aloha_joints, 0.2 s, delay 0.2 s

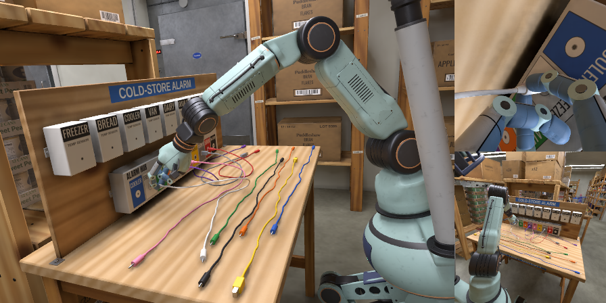R joints -28 18 94 -50 29 64, 605 229 71, 62 0 -78, 78 0 62, 17, tips 0 28 103, 10 -2 142, -12 -2 142. Torso joints 81. Base. Camera 103 909 371, 37 -89 -26, -93 -36 -8
[-0.489, 0.320, 1.637, -0.868, 0.507, 1.120, 0.12, 0.000, 0.028, 0.103, 0.010, -0.002, 0.142, -0.012, -0.002, 0.142, 0.081, 0.000, 0.000, 0.000]

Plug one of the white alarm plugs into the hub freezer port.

[-0.482, 0.332, 1.615, -0.852, 0.507, 1.098, 0.16, 0.000, 0.029, 0.102, -0.015, -0.003, 0.125, 0.014, -0.003, 0.126, 0.081, 0.000, 0.000, 0.000]
